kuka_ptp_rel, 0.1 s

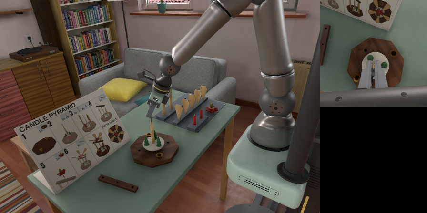R joints -10 9 21 126 -12 20 13, 452 227 185, 38 20 -91, 46 -89 -1, 3. Torso joints 479. Base. Camera -83 795 642, 56 -67 -48, -79 -61 -7

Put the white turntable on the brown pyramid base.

PTP_REL {A1 -0.16, A2 0.23, A3 -0.20, A4 0.25, A5 -0.37, A6 -0.47, A7 0.32}
GRIP(0.0)
